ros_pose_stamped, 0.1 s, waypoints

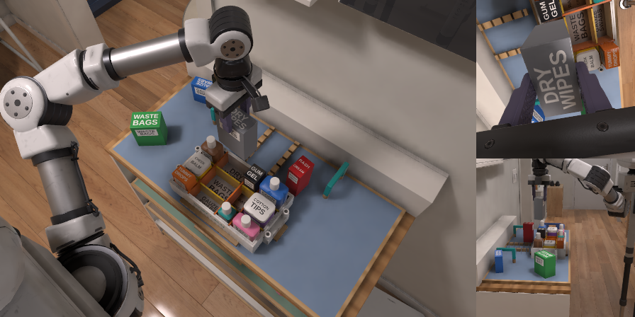R 657 51 301, 0 -1 -100, -100 6 0, 44. Base. Camera 319 -255 908, 38 34 -86, 64 -77 -3
pose: {position: {x: 0.6569, y: 0.0514, z: 0.3012}, orientation: {x: 0.686, y: -0.727, z: 0.003, w: 0.002}}
gripper: {position: 0.0439}
base: {forward: 0.0000, left: 0.0000, turn_left: 0.000}

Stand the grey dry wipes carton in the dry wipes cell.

pose: {position: {x: 0.6543, y: 0.0665, z: 0.2019}, orientation: {x: 0.698, y: -0.716, z: 0.000, w: 0.002}}
gripper: {position: 0.0403}
base: {forward: 0.0000, left: 0.0003, turn_left: 0.000}
